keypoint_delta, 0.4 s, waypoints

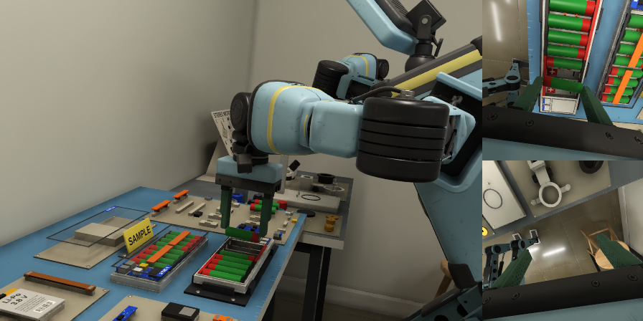R 476 136 1644, 0 100 0, 40 0 92, 110. L 30 268 795, 0 100 0, -93 0 37, 64. Base. Camera 341, 2 18 98, 100 -9 0

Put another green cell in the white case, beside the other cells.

R500500500 L499514496501500490497500509 B500500500
